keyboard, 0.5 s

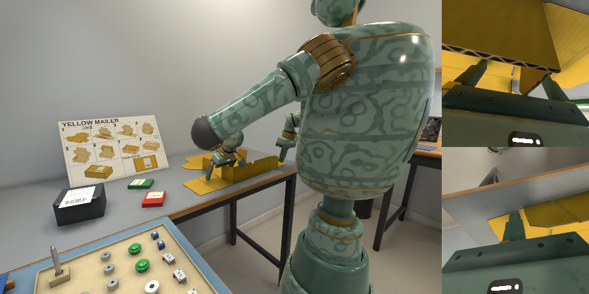R 308 332 1001, -19 98 7, -77 -10 -63, 0. L -14 356 876, -28 90 35, -78 0 -63, 110. Base. Camera 374, 0 25 97, 100 1 0

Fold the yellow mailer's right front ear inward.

R> a5 f8 s38 i1 e1 j2
